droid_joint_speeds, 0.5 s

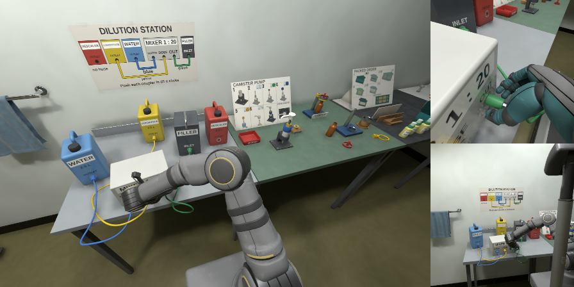R joints -3 44 53 104 97 -77 9, 476 230 50, 56 23 -79, 14 -97 -17, 30, tips 13 18 105, 18 61 106, 4 61 105. Torso joints 497. Base. Camera 21 136 658, 73 -21 -65, -27 -96 0

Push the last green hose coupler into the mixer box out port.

[0.00, 0.00, 0.00, 0.00, 0.00, 0.00, 0.00, 0.78, 0.000, 0.014, -0.001, 0.000, -0.017, 0.000, 0.000, -0.013, 0.001, 0.000, 0.000, 0.000, 0.000]
